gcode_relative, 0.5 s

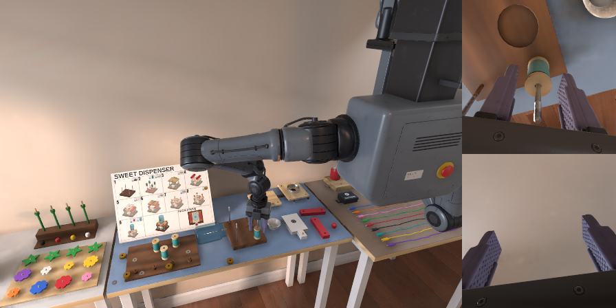R 513 -245 472, 95 6 30, 10 87 -49, 94. L 263 328 73, 0 0 -100, -46 -89 0, 47. Base. Camera -555 608 845, 88 -19 -44, -22 -98 -2

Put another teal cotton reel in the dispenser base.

T2 G91 G1 X4.0 Y26.8 Z80.4 A0.0 B0.0 C0.0 S47.5
